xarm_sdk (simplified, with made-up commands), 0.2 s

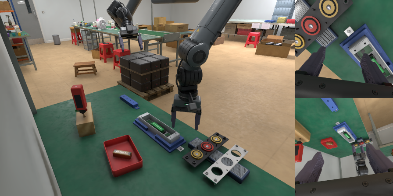R 304 54 312, 11 64 -76, -98 18 1, 94. L 300 528 98, 0 0 -100, 76 -65 0, 78. Base. Camera 685 951 515, -41 -78 -47, -88 47 -2
right.set_servo_cartesian([304.3, 53.7, 312.2, 179.6, 40.6, -100.4])
right.set_gripper_position(849)
left.set_servo_cartesian([300.3, 527.6, 97.6, -179.8, -0.2, 49.3])
left.set_gripper_position(702)
base.move(0.0, 0.0, 0.0)

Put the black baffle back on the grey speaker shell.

right.set_servo_cartesian([304.2, 53.9, 312.4, 179.7, 40.6, -100.4])
left.set_servo_cartesian([282.2, 562.6, 100.0, -179.8, -0.1, 33.3])
base.move(0.0, 0.1, 0.0)
